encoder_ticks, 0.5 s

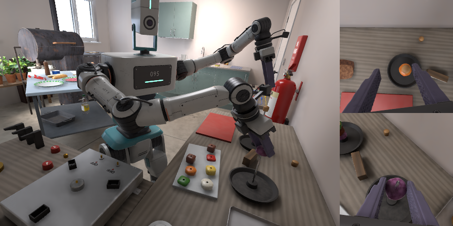R joints 80 2 -62 62 -106 72 -12, 614 123 174, 26 55 -79, 90 -43 0, 42. L joints 132 66 -99 96 90 -107 -121, 472 437 334, 32 20 -93, 54 -84 0, 65. Torso joints 372. Base. Camera 762 -461 490, -68 63 -39, 66 75 6
2953,2076,1348,2748,845,2862,1910,42,3547,2797,923,3139,3070,834,668,65,372,0,0,2048

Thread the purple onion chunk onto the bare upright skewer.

2826,2082,1315,2738,784,2756,1863,40,3547,2798,923,3140,3070,835,668,65,372,0,0,2048
